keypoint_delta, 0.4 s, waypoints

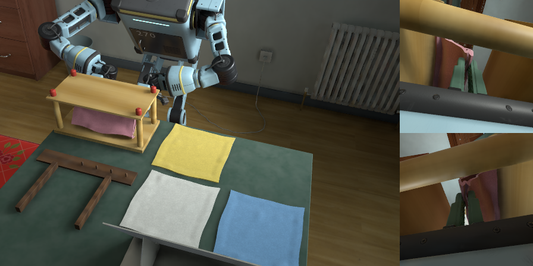R -386 893 1206, -26 2 -96, 1 100 2, 8. L -194 893 1154, -26 2 -96, -1 -100 -2, 8. Base. Camera 981, 4 65 76, 100 -7 0

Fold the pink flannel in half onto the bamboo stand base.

R502498509500523498501514502 L502497509500524498501515502 B500500500
